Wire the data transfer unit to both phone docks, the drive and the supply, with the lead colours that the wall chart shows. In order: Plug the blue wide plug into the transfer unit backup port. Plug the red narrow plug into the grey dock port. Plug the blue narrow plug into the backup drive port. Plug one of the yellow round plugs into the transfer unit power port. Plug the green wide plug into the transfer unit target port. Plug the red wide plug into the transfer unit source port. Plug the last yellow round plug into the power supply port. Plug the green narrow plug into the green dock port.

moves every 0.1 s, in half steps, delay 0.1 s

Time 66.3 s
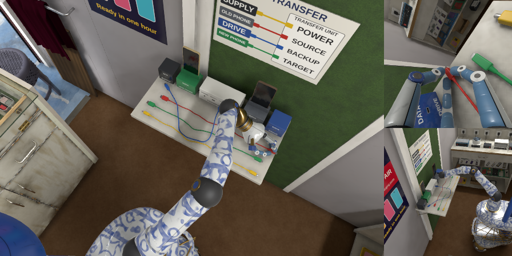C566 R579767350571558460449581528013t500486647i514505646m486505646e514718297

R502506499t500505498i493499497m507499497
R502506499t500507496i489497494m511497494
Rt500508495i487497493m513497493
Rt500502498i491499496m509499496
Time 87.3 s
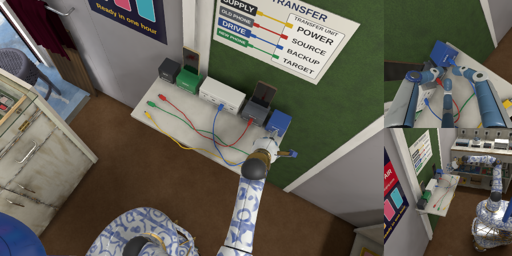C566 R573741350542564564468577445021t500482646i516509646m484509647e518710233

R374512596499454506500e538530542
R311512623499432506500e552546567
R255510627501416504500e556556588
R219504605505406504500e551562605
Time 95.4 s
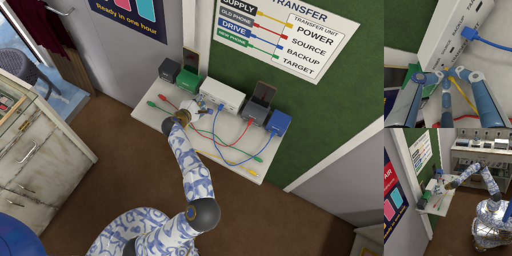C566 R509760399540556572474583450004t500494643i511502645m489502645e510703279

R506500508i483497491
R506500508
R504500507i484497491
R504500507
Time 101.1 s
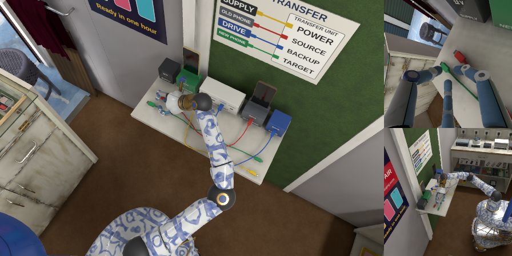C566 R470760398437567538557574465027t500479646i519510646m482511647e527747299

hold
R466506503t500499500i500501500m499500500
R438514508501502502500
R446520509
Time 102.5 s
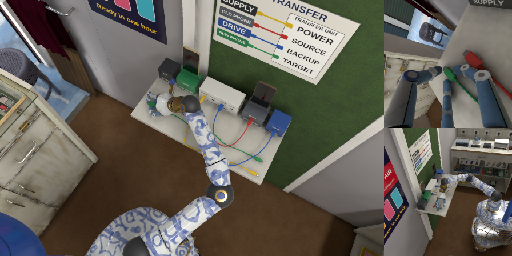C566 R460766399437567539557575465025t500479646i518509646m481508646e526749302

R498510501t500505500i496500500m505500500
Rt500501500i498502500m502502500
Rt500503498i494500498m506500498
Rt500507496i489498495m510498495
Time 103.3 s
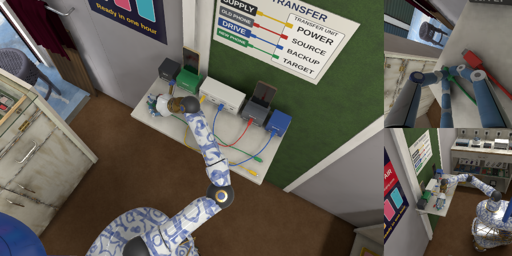C566 R459767399437567539557575465009t500492642i514503644m486502644e527749301

hold
R498506501t500501500
hold
hold
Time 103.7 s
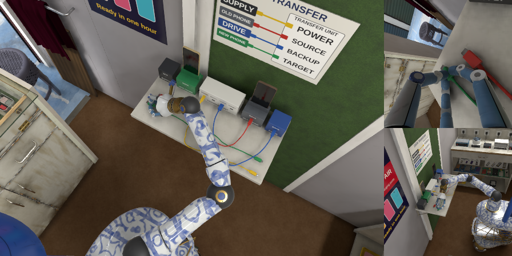C566 R459768399437567539557575465008t500492642i514501644m487501644e527750301

hold
R500490500
R500476500
R503464501
R509456503
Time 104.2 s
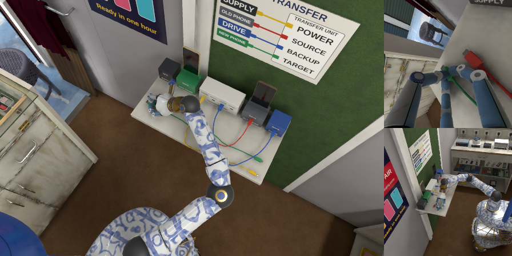C566 R459767399437567539557574465008t500493642i514502644m486502644e526748302

R524434508500504500500
R540414509502510499500
R560410511502518499500
R577418511500524500500m514499494
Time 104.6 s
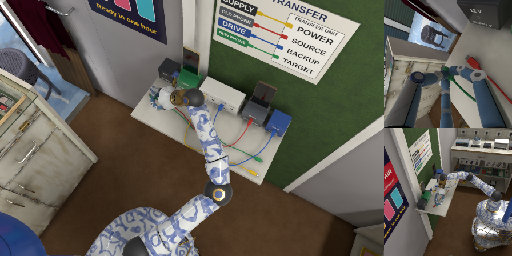C566 R463755400437567540556574463008t500493642i514502644m486502644e524741302

R587434507500530500500
R586450503502536499500
R585464498502542499500
R583474495503544501500e519478449
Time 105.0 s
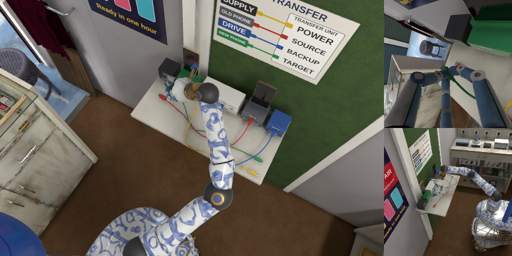C566 R482738403448567553547574452008t500493642i514502644m486502644e524733297

R580482490501546502500e518480447
R577490485500546500500
R570494482502548499500
R566498480502548499500
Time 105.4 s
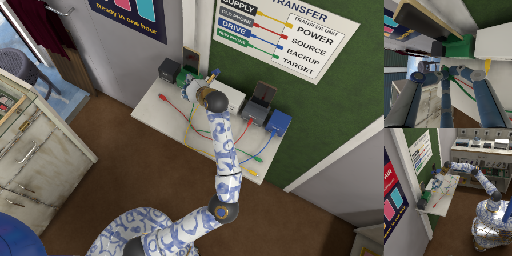C566 R500734401468566568528575440008t500493642i514502644m486502644e527728285

R561502476502548499500t500501499
R556508472500548500500
R554512469500548500500
R552516466499548498500
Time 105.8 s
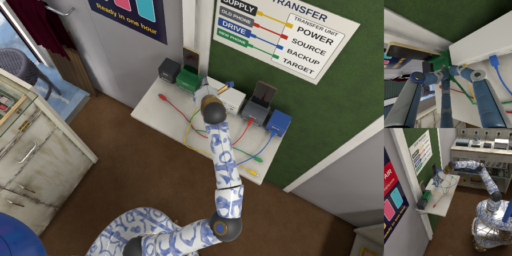C566 R514734397494565575506576435008t500493641i514502644m486502644e527719273

R546522465499548498500
R543528464500548500500
R544542461500548500500
R543554460499544498500e465462480
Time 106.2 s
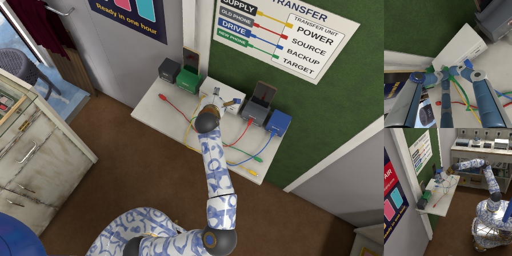C566 R524738390517565574486576436007t500493641i514502644m486502644e520709263

R537572466499534498500e479478490
R534584475500524500500e492492498
R524572486e502502503
R513550494e508508504
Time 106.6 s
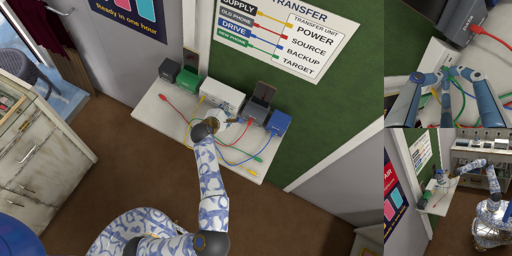C566 R534754382539565565468576443007t500493641i514502644m486502644e515704260

R506524498
hold
hold
hold
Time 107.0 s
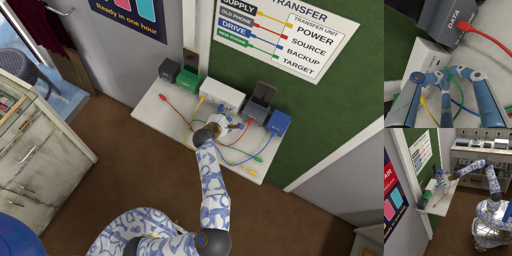C566 R536761381540565565467576444007t500493641i514502644m486502644e516705261

hold
R505498511497498502500
R511496519495498503500t500500501
R509496518495498503500
R507498510
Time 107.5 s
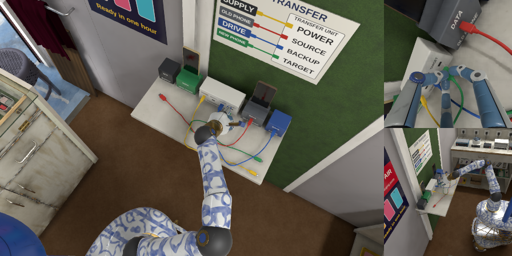C566 R537760383538567564467574442008t500493641i514502644m486502644e518706263

R506500508
R504500509502500499500t500500499
Rm515499493
R502500503
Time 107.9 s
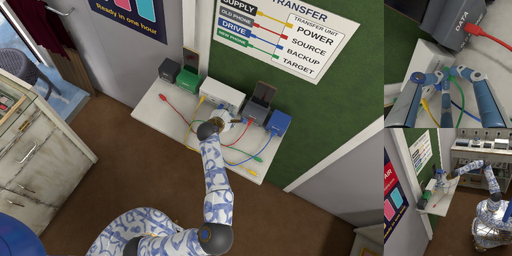C566 R538760385537568563467573441007t500493642i514503644m486502644e518707265

Rm513498494
hold
R502500503t500502499i484496492m515496492
R504500507t500503499i482495491m518495491
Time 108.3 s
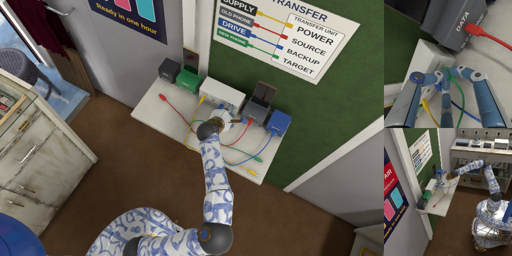C566 R538760386538567564467574441008t500493641i514503644m487502644e518707265

R507502510t500504499
R508502512m518495490
R509502513t500502499i482494491
R509502513t500501499i482493490
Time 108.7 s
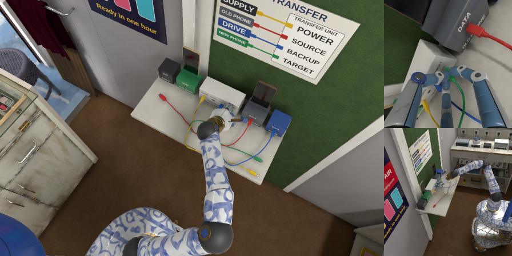C566 R538760386538567563467574441006t500495641i514504644m487503644e519708266

R510504515
R509504513m519494490
Rm518494490
R507504510i481494490
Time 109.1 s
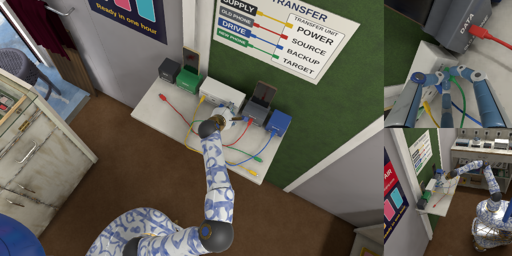C566 R539760387537568564467574441006t500495640i514503644m487503644e519708267

hold
Ri481495490
hold
Ri482495491m517494491
R503502505t500500501i482496491
R500502500i483496492m516494492
R498502497m516495492
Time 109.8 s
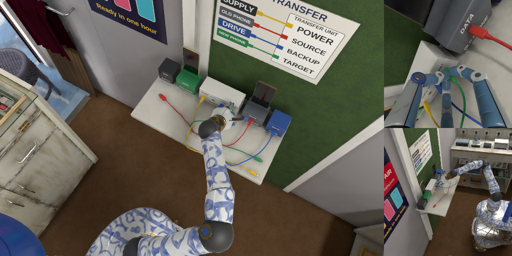C566 R539760387537568564467574441006t500495641i514503644m487503644e519708267

R497502495t500500499
Ri483497492
Ri483498492
Rt500502499m516498492
hold
Ri488497494m512497494
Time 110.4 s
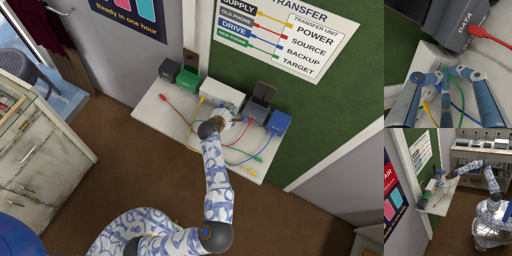C566 R539760387538567564467574441007t500494641i514502644m486501644e519708266

R500498500t500501500i496500499m504499499
Rt500499500i500501500m499500500
Rt500498500i501501500m499501500
Rt500497500i501501500m499501500
R499500498
R498500497i501501500
R496498493m500501499
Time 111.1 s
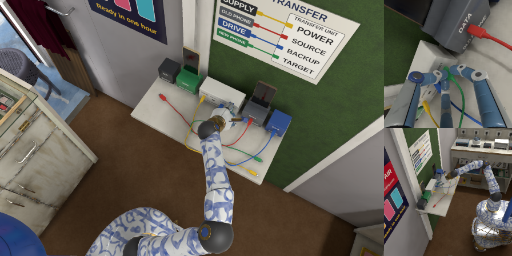C566 R539760387538567564467574441012t500491641i516503645m484502645e519708266

R493492490
R489482488501496502500
R481472486502490503500
R458466487503476508500t500496502i499502500m499502501
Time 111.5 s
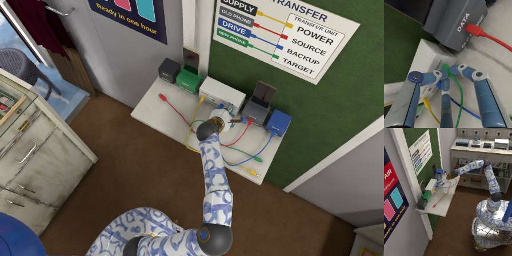C566 R538759385537567564467574441013t500491641i517504645m484503644e518706263

R435462493504464509500t500492503i501505501m497505502e529526464
R423468503505458511500t500491504i502505501m497506502e541542478
R417478512505454511500t500493503i502504501m498505501
R412486520504448509500t500495502i501503501m499503501
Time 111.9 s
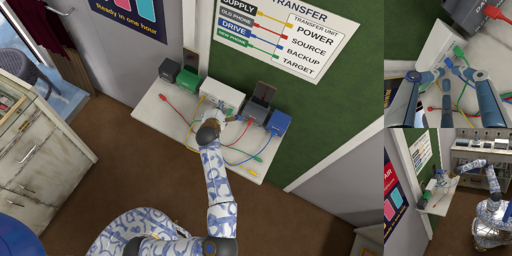C566 R525751384518567572477574437020t500484644i517508645m482507646e522710257

R411492525503444505500m499502501
R415500530503442501500
R414506533505438497500m500501500
R415514538506436494500
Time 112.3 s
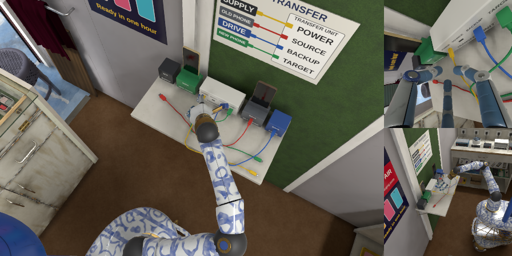C566 R508749388490566575496575434026t500479646i518510646m481510647e531723263

R417520541507436493500
R423530546507438493500
R433538547507444496500
R456538542505462497500
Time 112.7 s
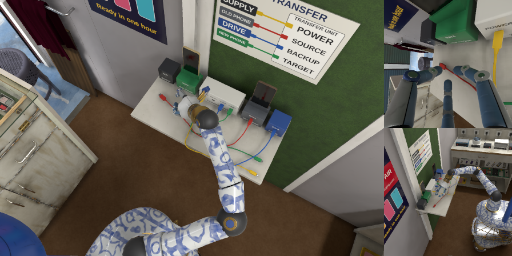C566 R487753397457564564533577445027t500479646i518510646m481511646e534738281

R478532529504478499500
R492518513503490501500
R498506504
hold
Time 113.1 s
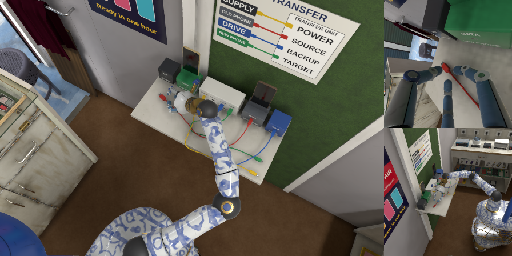C566 R480760403446563556544578455027t500479646i518510646m481511646e531746292

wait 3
R500498500
hold
R502498499
hold
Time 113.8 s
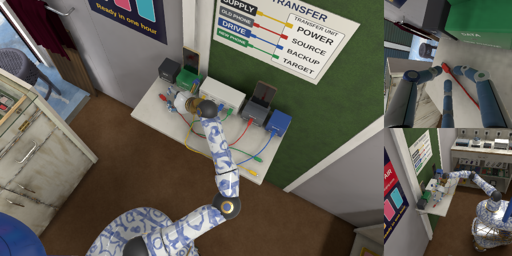C566 R480760403446563556544578455027t500479646i518510646m481511646e531746292

hold
hold
R467508512500498500500t500499500i501501500
R439516524499496498500
R446522524
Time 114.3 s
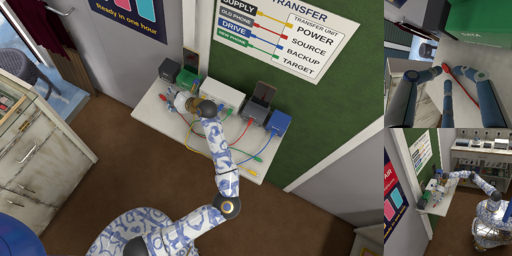C566 R478760404445563556544578455027t500478646i518511646m481511646e531746293

R476524514502500499500
R494522506
R498520501
R500512500
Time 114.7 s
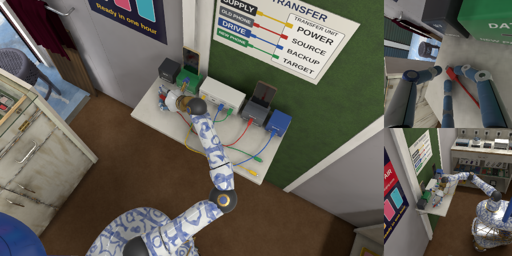C566 R471765407445563555545577455028t500478646i519511646m481511646e529747297

R500506500
Ri500502501m499503501
Ri500503501
Rt500502500i498502501m501502501
R498506501t500504500i496500501m504500501
R498508501t500504501
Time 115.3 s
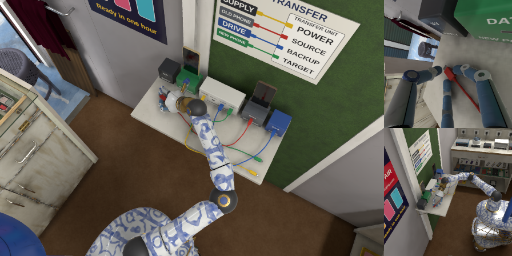C566 R471766407445563555545578456025t500479646i519509646m482508646e529747297

R501508502t500504500i495500500m504500500
Rt500501500i499502500m501502500
R499506503t500503498i495500498m505501498
R498506501t500506497i490498496m510498496
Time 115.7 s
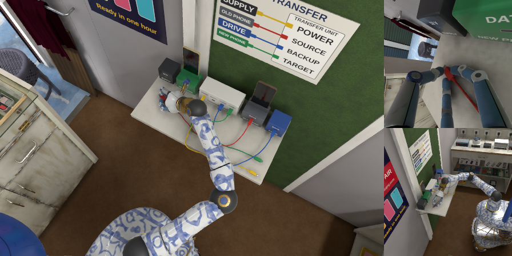C566 R471767407445563555545578456017t500483647i516505646m485505646e529748297

Rt500510495i485495493m515496493
Rt500505497i489498495m511498495
Rt500503498i488498494m512498494
R500502500t500501499i487498494m513498494
R500504500
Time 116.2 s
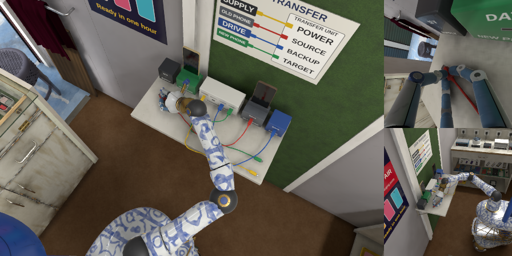C566 R471768407445563555545577456009t500491642i514502645m486502644e529748297

Rt500501500
hold
hold
hold
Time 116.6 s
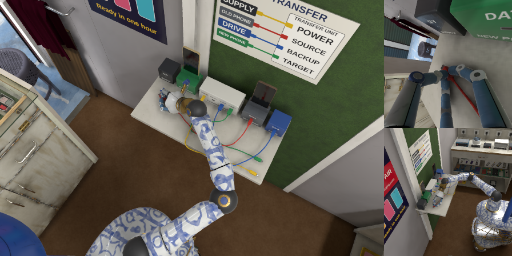C566 R471768407445563555545578456008t500492642i514501644m486501644e529748297

R498490501
R498476501
R500464500500502500500
R503458498500506500500
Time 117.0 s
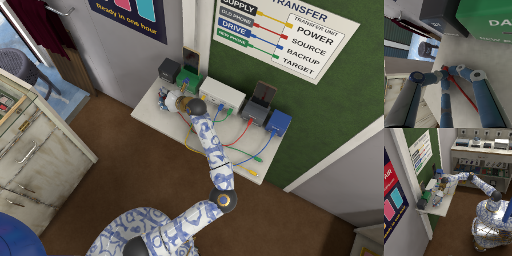C566 R471766407445563555545577456008t500492642i514502644m486501644e529747297

R512440492500514500500
R523420487500524500500
R536420481500534500500e498436458
R543430478500540500500
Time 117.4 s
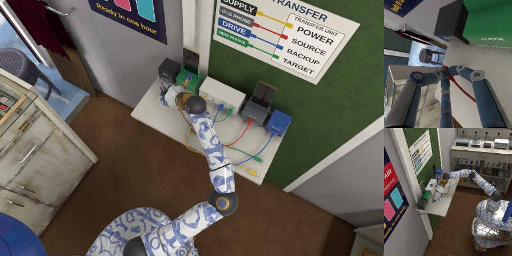C566 R475751406453563562539577450008t500492642i514502644m486501644e528738294

R551448476500544500500
R554462473500546500500
R556474472500546500500
R559484473499546498500
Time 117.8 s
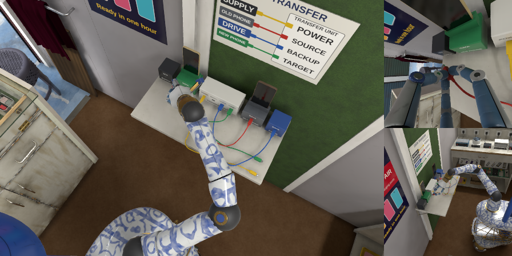C566 R485742401472563572523577441008t500492642i514502644m486501644e527724282

R560494475499546498500
R560502475499546498500
R561512476500546500500
R559520477500546500500
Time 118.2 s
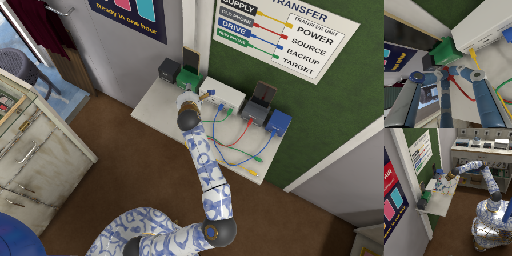C566 R500740395502564577499577436008t500492642i514502644m486501644e521711270

R557534481499546498500e460458483
R554546483499544498500
R548562490500540500500
R538570496500534500500
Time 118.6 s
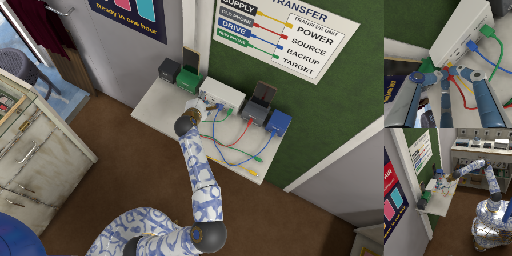C566 R513749392526564573479577440008t500492642i514502644m486501644e513703266

R524560501497524499500i487498494
R511544502497512499500
R504524502500506500500
hold
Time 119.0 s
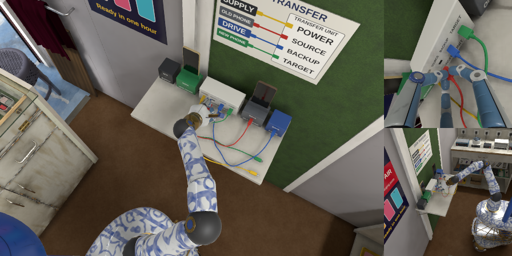C566 R518760391536564568471577443008t500492642i514502644m486501644e510701271

hold
hold
R504498509499500498500
R508498516496500498500
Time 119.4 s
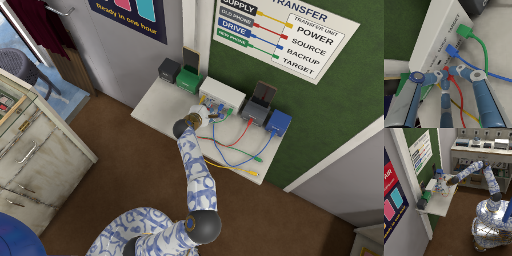C566 R518760392537564568470577444008t500492642i514502644m486501644e510701271

R508500516
R505500511
R504498509
R506500508
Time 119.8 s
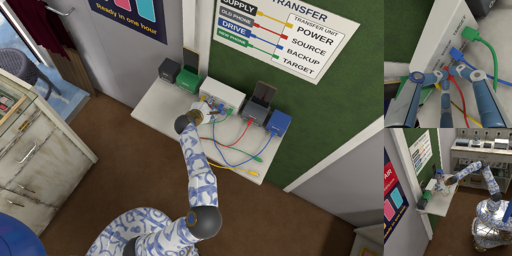C566 R519760395538565566471576442008t500492642i514502644m486501644e510702275

hold
R502500503
hold
R502500503
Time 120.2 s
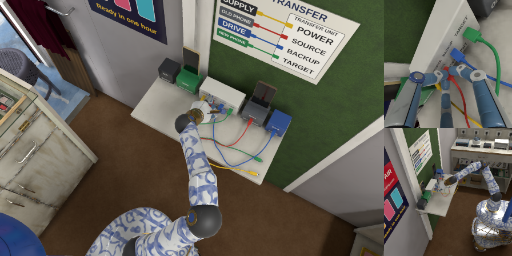C566 R520760395538565566471576442008t500492642i514502644m486502644e511703275

Rt500502499i485496493m516498493
R504502507t500504498i483495491m518496491
R507502510
R509502513i482495490
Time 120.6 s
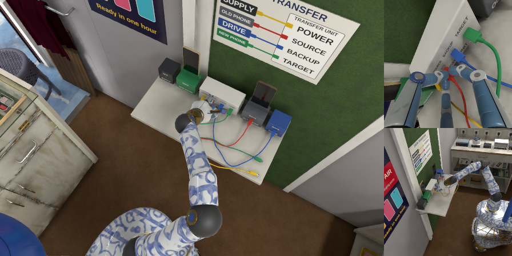C566 R520760396538565566471576442007t500494641i514502644m487502644e511703276

R507502514m518495490
R507502514
R510502515t500501499i483494491
hold
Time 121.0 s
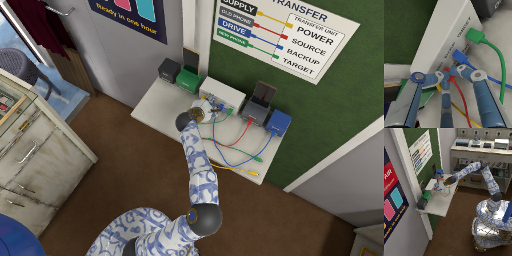C566 R520760397538565566471576442006t500495641i514503644m487502644e511704277

R507502510
Rt500501500
hold
Rm518495491
R507502510502498499500
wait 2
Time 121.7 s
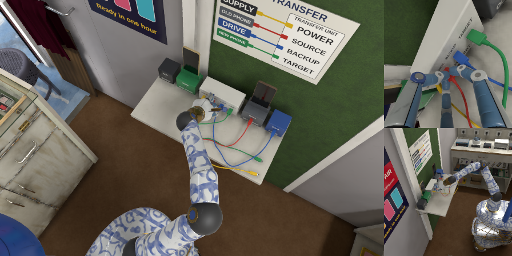C566 R521760398538565566471576442006t500495640i514503644m487503644e511704277

R503502505
R499502498t500499501i483494492m517496492
R498502497t500499500i484495492
R499500496i483495492
